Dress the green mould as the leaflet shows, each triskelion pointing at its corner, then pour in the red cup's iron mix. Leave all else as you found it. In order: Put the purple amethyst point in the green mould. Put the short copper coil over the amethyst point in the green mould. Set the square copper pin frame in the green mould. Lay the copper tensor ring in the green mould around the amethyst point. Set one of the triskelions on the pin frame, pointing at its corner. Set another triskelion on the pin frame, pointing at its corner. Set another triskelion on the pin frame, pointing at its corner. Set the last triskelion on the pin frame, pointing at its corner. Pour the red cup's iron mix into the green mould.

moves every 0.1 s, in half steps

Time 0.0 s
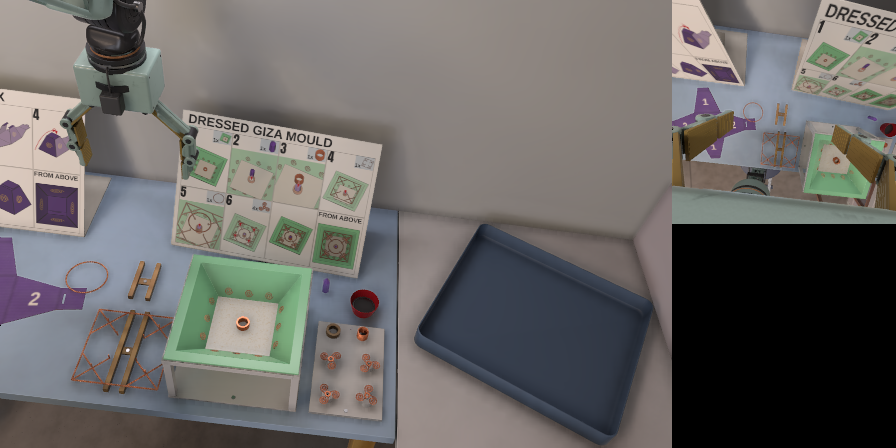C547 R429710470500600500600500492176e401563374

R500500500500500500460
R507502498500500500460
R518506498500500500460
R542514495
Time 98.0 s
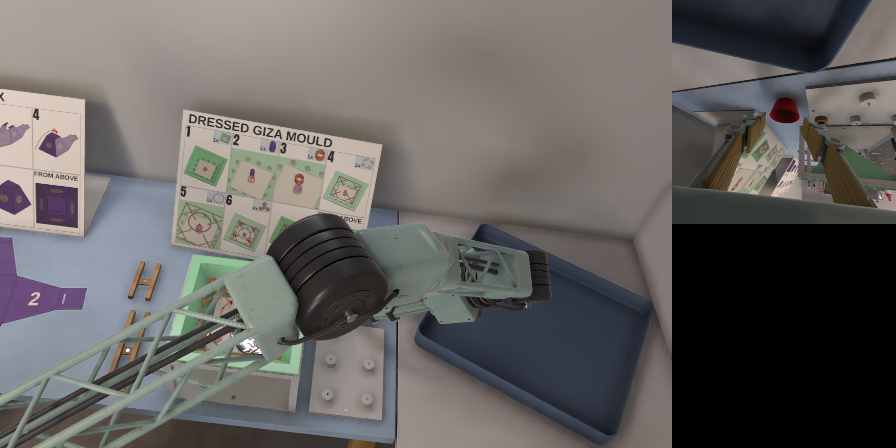C547 R549767448433568531458500409074e514655371

R519426491492500482500
R519410491487498475500
R522404490484498470500
R521408492484500467500
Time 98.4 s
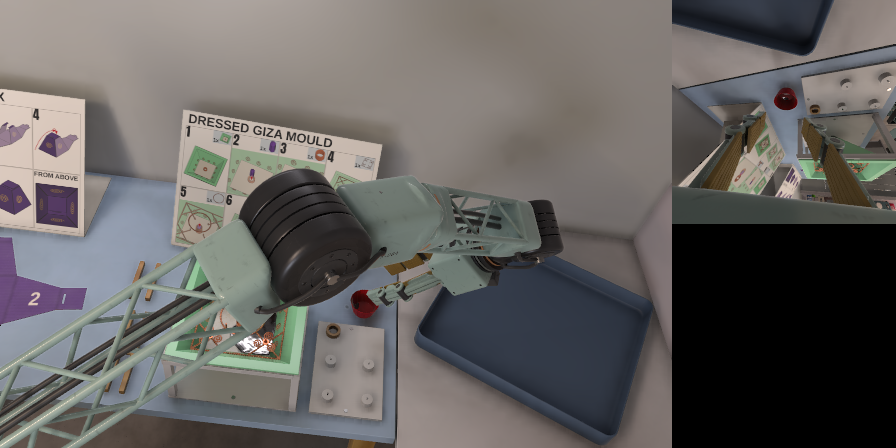C547 R553749446447581525458500409074e506636370

R517418493486500471500
R514438494489498476500
R511462497491498483500
R504478498
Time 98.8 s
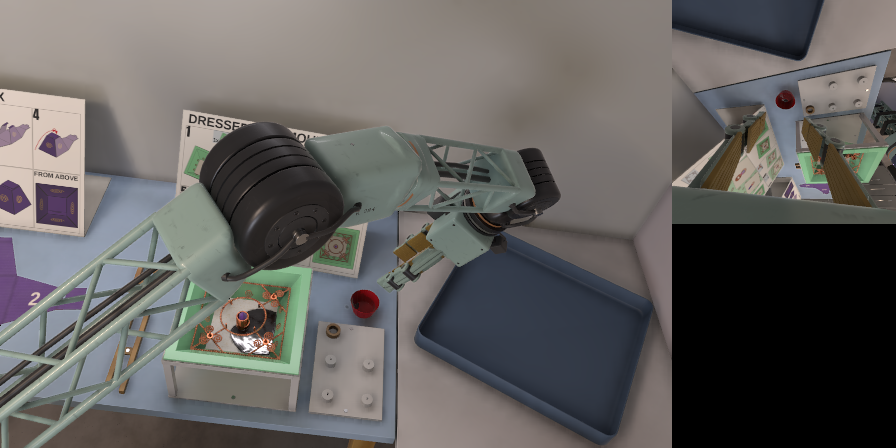C547 R556737445460589519458500409074e497621370

R503490500497500497500
hold
hold
hold
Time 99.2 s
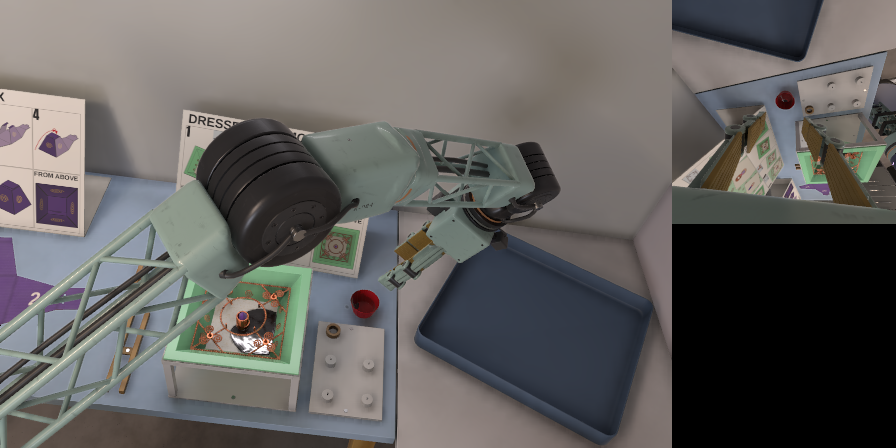C547 R556736444460590518458500409074e496620370

hold
hold
hold
hold
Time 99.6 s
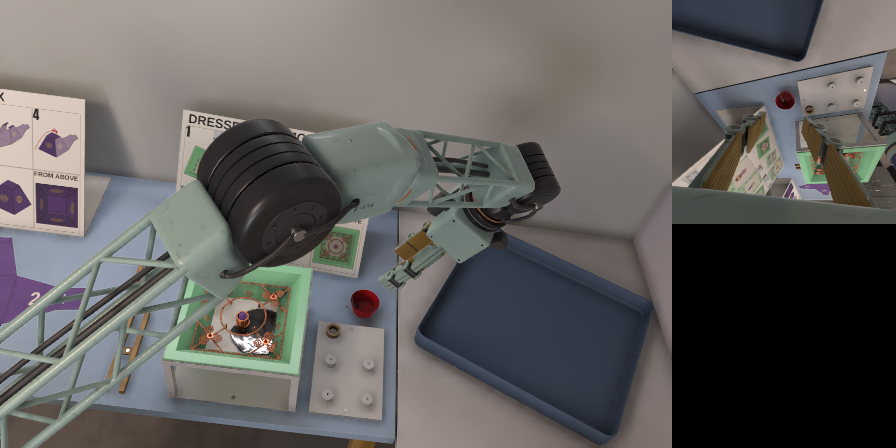C547 R556736444460590518458500409074e496620370

hold
hold
hold
hold
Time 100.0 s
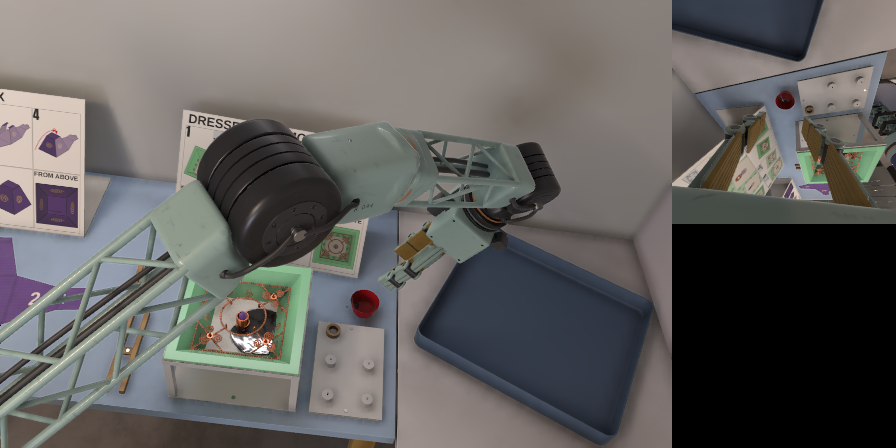C547 R556736444460590518458500409074e496620370

hold
hold
hold
hold
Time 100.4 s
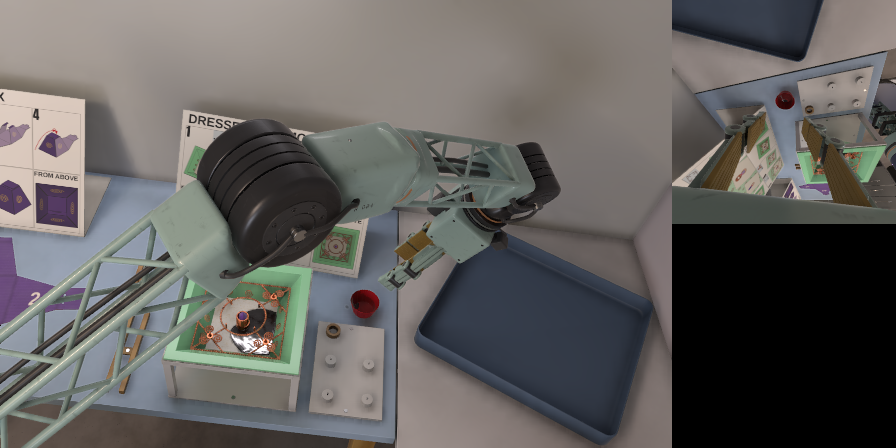C547 R556736444460590518458500409074e496620370

done
